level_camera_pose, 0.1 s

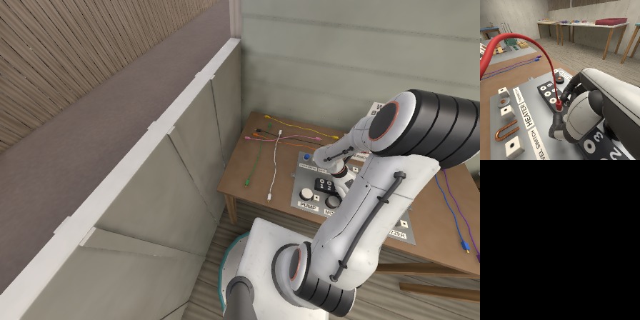R 565 712 296, 59 78 18, 34 -3 -94, 21, tips 24 36 154, 24 96 156, 9 62 105, -14 57 93, -31 55 85. Base. Head 22 56. Camera 751, 0 83 55, 100 0 0
R641678324559578518534497406021t500500500i500500500m500500500r500500500l500500500 B500500500 E500500

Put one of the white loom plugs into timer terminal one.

R638673323558579518535495407021l501500500
